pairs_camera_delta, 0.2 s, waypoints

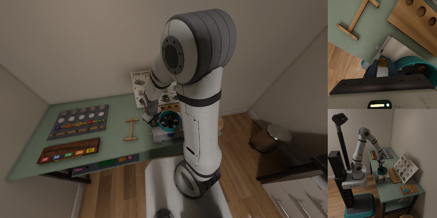R -69 92 707, 0 64 77, 65 -58 49, 27. Base. Camera 748, 0 -64 -77

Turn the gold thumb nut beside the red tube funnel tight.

position x=+1 y=+0 z=+0 rotation rx=+0.0 ry=+3.4 rz=+4.1 grip=+10 | base forward=+1 left=+0 turn_left=+0.1
